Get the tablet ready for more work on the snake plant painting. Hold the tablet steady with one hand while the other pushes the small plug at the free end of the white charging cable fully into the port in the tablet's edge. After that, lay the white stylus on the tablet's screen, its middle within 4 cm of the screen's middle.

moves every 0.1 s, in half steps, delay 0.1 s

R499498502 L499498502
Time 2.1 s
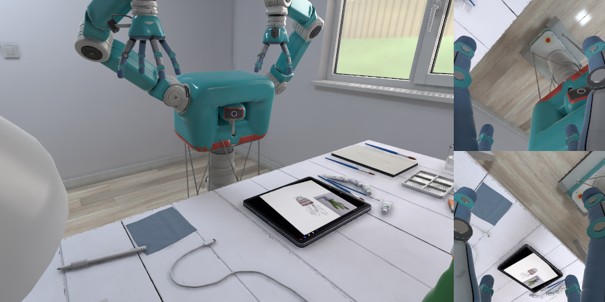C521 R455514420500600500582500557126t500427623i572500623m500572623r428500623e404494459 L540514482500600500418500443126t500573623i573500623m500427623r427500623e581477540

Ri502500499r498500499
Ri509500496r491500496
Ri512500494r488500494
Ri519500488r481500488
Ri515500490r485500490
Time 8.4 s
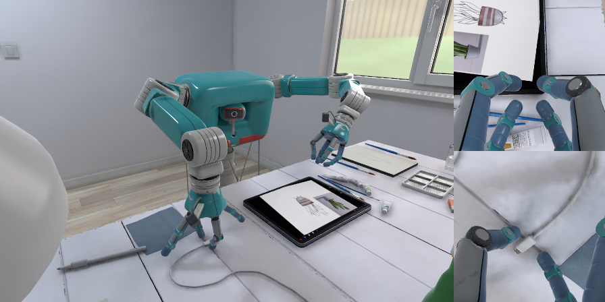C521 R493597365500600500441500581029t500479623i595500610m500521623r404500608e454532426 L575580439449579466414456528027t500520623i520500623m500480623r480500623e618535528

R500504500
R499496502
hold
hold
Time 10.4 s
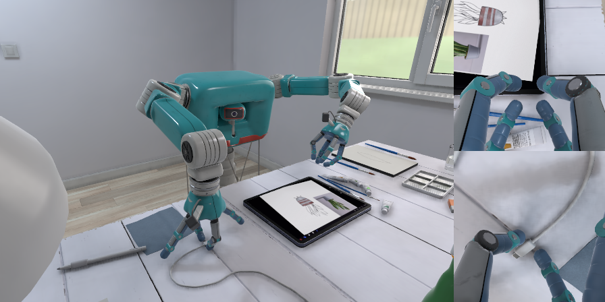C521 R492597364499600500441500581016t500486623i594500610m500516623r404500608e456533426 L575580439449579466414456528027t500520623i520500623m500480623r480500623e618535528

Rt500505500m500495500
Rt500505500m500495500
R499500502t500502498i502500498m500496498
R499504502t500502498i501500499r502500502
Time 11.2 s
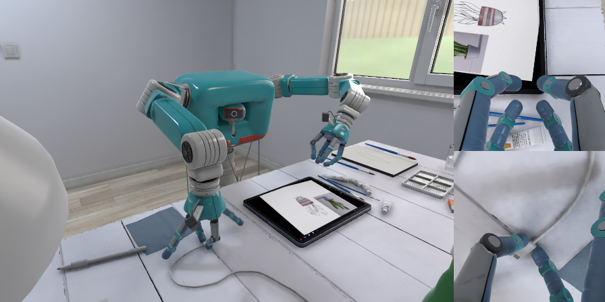C521 R492597364500600500441500581009t500490623i590500614m500512623r408500612e456533426 L575580439449579466414456528027t500520623i520500623m500480623r480500623e618535528

hold
hold
Ri503500497r501500501
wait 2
Rt500503499i503500498m500495498r502500501
Ri502500498m500494498r502500502
Rr503500502
Rt500503498i501500499
R499510502r501500500
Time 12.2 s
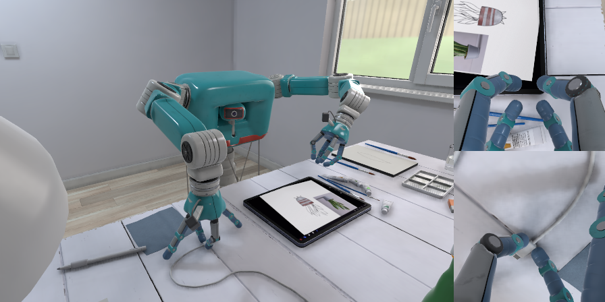C521 R492597364500600499441500581009t500490623i589500615m500512623r411500615e456533426 L575580439449579466414456528027t500520623i520500623m500480623r480500623e618535528

Rr501500501
hold
hold
R500502500i502500498m500495498r501500500 L498502499
R502496501r499500499 L496506498
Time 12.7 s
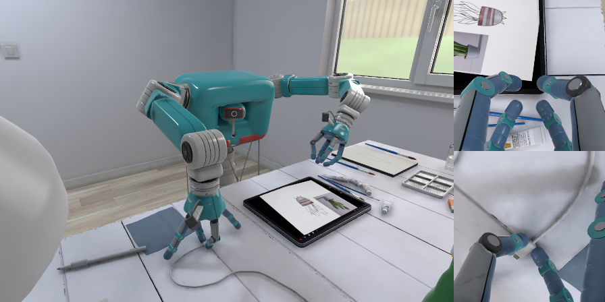C521 R492597364499600500441500581009t500489623i587500616m500512623r414500617e456533426 L575580439449579466414456528027t500520623i520500623m500480623r480500623e618535528

R512488506501500498500 L495508497
R526480515r501500500 L495510497
R542482524501500498500 L495512497
R552492526501502498500 L494516495
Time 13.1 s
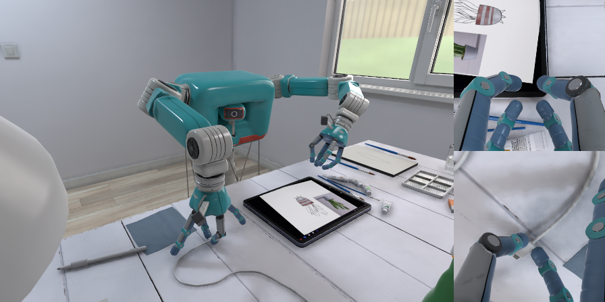C521 R498594367500600500441500581009t500489623i586500617m500512623r415500617e457531427 L574583438449579466414456528027t500520623i520500623m500480623r480500623e618536527

R553498527502502496500 L494518495
R553496527 L494516495
R555496528502502496500 L493512496
R553498527 L495510497
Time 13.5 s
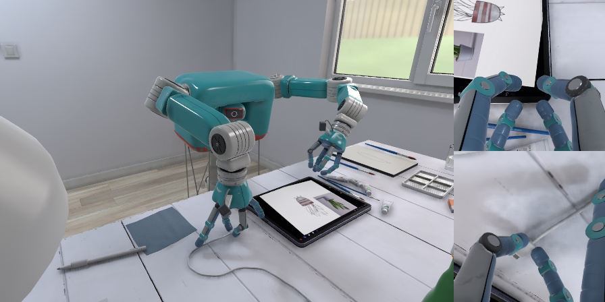C521 R510594373502600502443500582009t500489623i586500617m500512623r415500617e463531428 L573587437449579466414456528027t500520623i520500623m500480623r480500623e616539526

R545500525502502496500 L495510497500498500500
R537500524 L496508498
R525500517503500499500 L496504500
R514500512503500499500 L497502501
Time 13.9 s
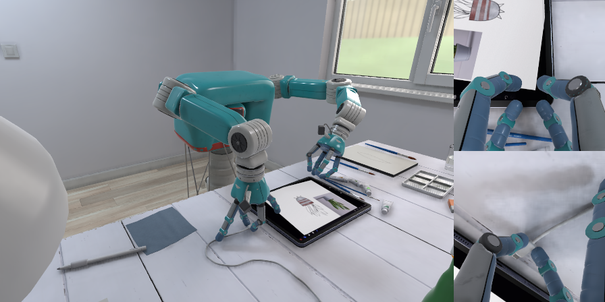C521 R518595377504600503443500582009t500489623i586500617m500512623r415500617e466531428 L572589436449579465414456527027t500520623i520500623m500480623r480500623e616540525

R505500507
hold
hold
L500500500
L500504500
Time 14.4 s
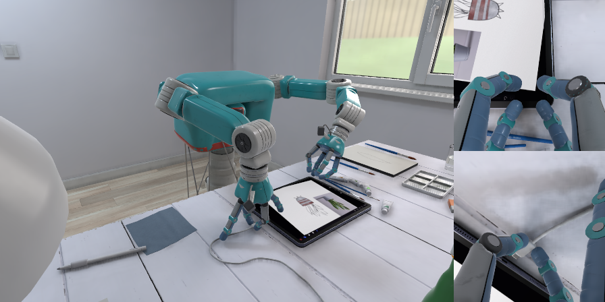C521 R519595378504600504443499582009t500489623i586500617m500512623r415500617e467531429 L572589436449579465414456527027t500520623i520500623m500480623r480500623e615540525

L497506501
L499508502501500498500
L499506502
L499504502
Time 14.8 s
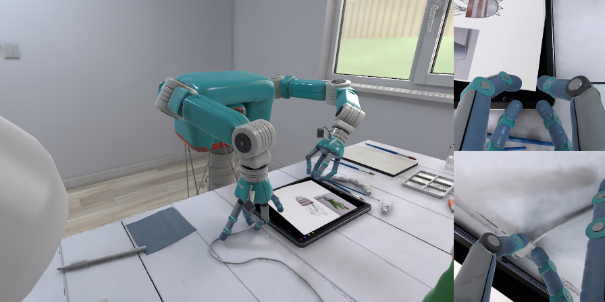C521 R519595378504600504443499582009t500489623i586500617m500512623r415500617e467531429 L572591436449579466414457527027t500520623i520500623m500480623r480500623e615541525

L499496502
L499496502
Lr499500501
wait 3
L499498502
L499502502
L499506502
hold
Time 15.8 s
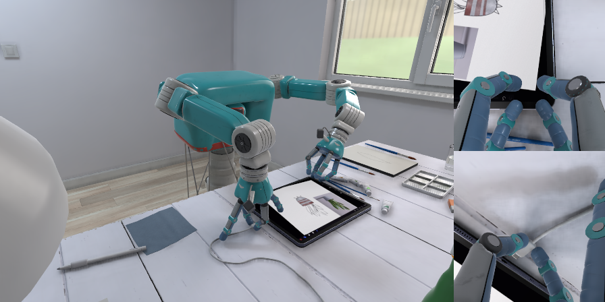C521 R519595378504600504443499582009t500489623i586500617m500512623r415500617e467531429 L572591436449579466414457527027t500520623i520500623m500480623r481500623e615541525

L499506502r497500501
hold
Lm500498501
Lr496500501
Lm500497502r495500502
R504498502
R512500508498502499500 Lr494500502
R517502511 Lm500496502
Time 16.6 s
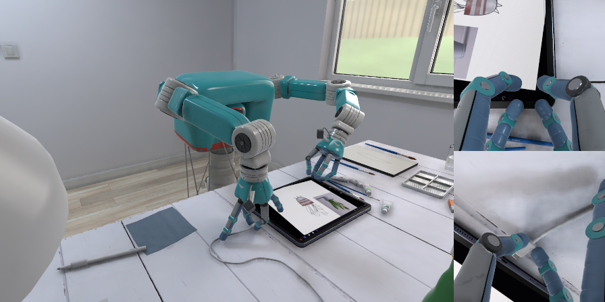C521 R520596379504600504444499583009t500489623i586500617m500512623r415500617e468531429 L572592436450579466414457527025t500520623i520500623m500482623r482500622e615541525

R514500507
Lm500495502r493500502
R501498503
Rt500503499m500494497 Lm500494502
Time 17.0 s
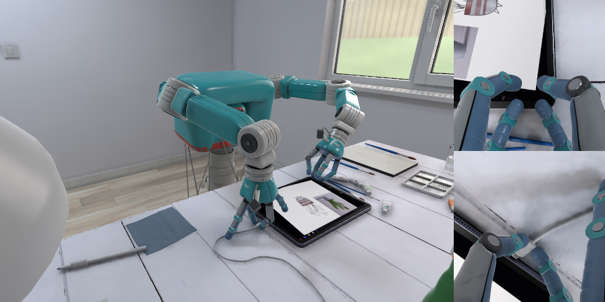C521 R522596380504600503444500583009t500489623i586500617m500512623r415500617e469532429 L572592436450579465414457527025t500520623i520500623m500482623r482500622e615541525

Lr492500503
hold
R501496503t500505498m500492496r500500501 Lm500493502
R504496505t500506497i502500498m500491495r502500502 Lr491500503
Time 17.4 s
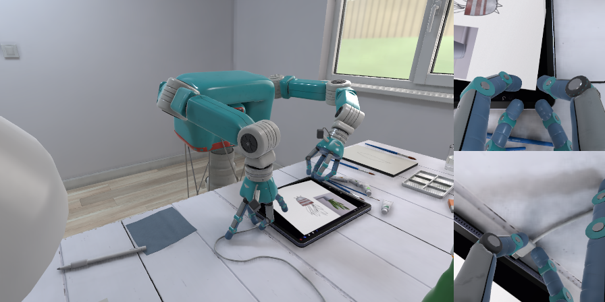C521 R522596380504600503444500583009t500489623i586500617m500511623r415500617e469532429 L572592436450579465414457527025t500520623i520500623m500482623r482500622e615541525

R506496505i501500499r505500503 L499506502
R506496505i501500499r504500502 Lm500493502
R506496505t500506497i502500499m500493497r503500502 Lr491500503
R506498505r503500501 L499506502
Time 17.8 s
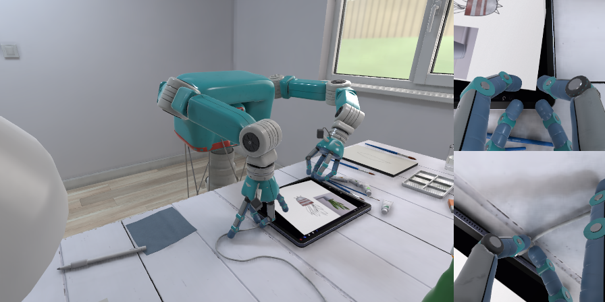C521 R523596381504600503444500583002t500492622i583500619m500507620r419500619e469531429 L572592436449579465414457527026t500520623i520500623m500481623r481500623e615541525

R505498503 Lm500493502r490500503
R504498502r502500501
R503498504r501500501 Lm500493503
R504498505 L499506502m500493503
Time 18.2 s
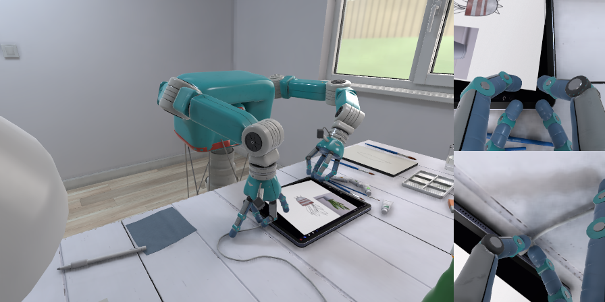C521 R524596382504600503444500583002t500492622i586500617m500507621r421500620e470531429 L572591436449579465414457527026t500520623i520500623m500480623r481500623e615541525

Lr490500503
R504498505 L499506502
R506498505 L499506502m500493502
Lr491500503
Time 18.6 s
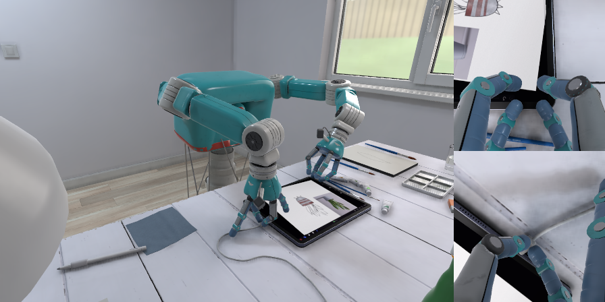C521 R524596382504600503444500583002t500492622i586500617m500507621r422500621e470531429 L572591436450579465414457527027t500520623i520500623m500480623r480500623e615541525

R500498500
hold
hold
hold
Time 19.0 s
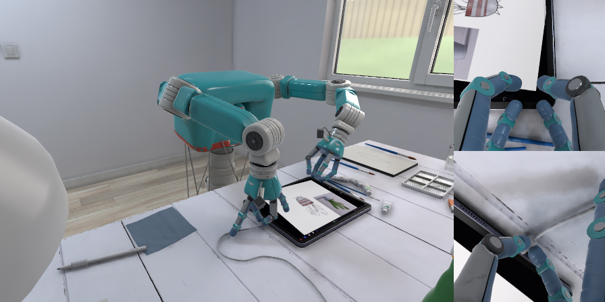C521 R525596382504600503444500583002t500492622i586500617m500508621r422500621e470531429 L572591436449579465414457527027t500520623i520500623m500479623r480500623e615541525

hold
hold
R498500499
Lr492500503
R496500498
hold
Lm500495501
L499506502
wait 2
Rt500502498m500497498r498500499
Rt500497500i504500497m500503500r491500495
Rt500491501i506500495m500509502r486500491 Lm500496502
R500498500t500489502m500511503r486500490 Lm500497502
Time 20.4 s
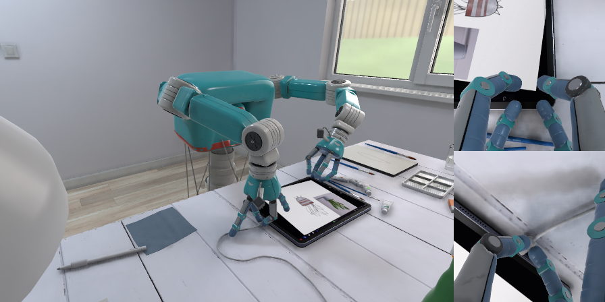C521 R524596382504600503444500583008t500489622i587500616m500510621r415500617e470531429 L572591436449579465414457527028t500520623i520500623m500479623r480500623e615541525

Rt500491501i505500496m500510502r489500491 Lr493500502
Ri505500496m500505501 Lm500497501
hold
hold
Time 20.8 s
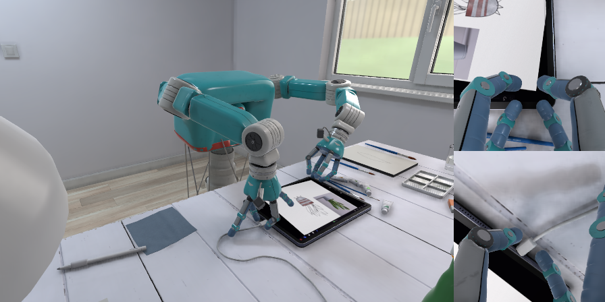C521 R524596382504600503444500583025t500481623i590500614m500519623r405500609e470531429 L572591436449579465414457527028t500520623i520500623m500479623r479500623e615541525

R500478500 L504488506m500497501
R498456499i503500497 L509468509
R494434499 L513446514m500501500r497500501
R481426497i504500497 L515434523m500503499r504500499
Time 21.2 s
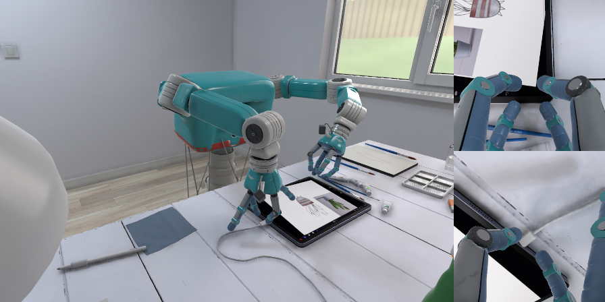C521 R524588381504600503444500583025t500480623i590500614m500519623r404500608e469527430 L574585437450579466414457527030t500520623i520500623m500477624r474500625e617538527

R453440487499502502500 L518430539r506500498
R424460477499504502500 L517432556
R407480471499504502500i503500497 L514438565
R403492471499504502500i503500497 L513446572
